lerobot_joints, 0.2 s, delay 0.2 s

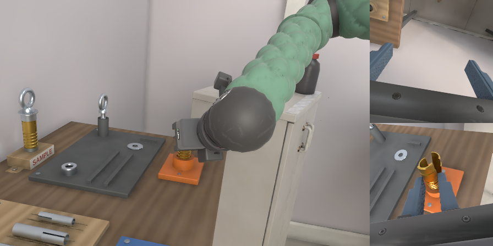R joints 93 66 -116 134 -150 112 131, 606 -445 63, 41 -74 -53, -88 -47 -2, 21. L joints 96 38 -87 89 94 -97 51, 867 189 238, 0 0 -100, 0 100 0, 110. Torso joints 561. Base. Camera 544 116 302, 12 -94 -33, -98 -16 9
{"right_j1.pos": 92.5, "right_j2.pos": 66.3, "right_j3.pos": -115.5, "right_j4.pos": 134.4, "right_j5.pos": -149.7, "right_j6.pos": 112.1, "right_j7.pos": 130.9, "right_grip.pos": 19, "left_j1.pos": 96.1, "left_j2.pos": 38.5, "left_j3.pos": -86.9, "left_j4.pos": 88.7, "left_j5.pos": 94.3, "left_j6.pos": -96.8, "left_j7.pos": 50.6, "left_grip.pos": 100, "t1.pos": 561.1, "forward.pos": 0.0, "left.pos": 0.0, "turn_left.pos": 0.0}

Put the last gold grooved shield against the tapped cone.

{"right_j1.pos": 92.1, "right_j2.pos": 66.4, "right_j3.pos": -115.5, "right_j4.pos": 134.3, "right_j5.pos": -149.6, "right_j6.pos": 111.5, "right_j7.pos": 131.1, "right_grip.pos": 14, "left_j1.pos": 96.1, "left_j2.pos": 38.5, "left_j3.pos": -86.9, "left_j4.pos": 88.7, "left_j5.pos": 94.3, "left_j6.pos": -96.8, "left_j7.pos": 50.6, "left_grip.pos": 100, "t1.pos": 561.0, "forward.pos": 0.0, "left.pos": 0.0, "turn_left.pos": 0.0}
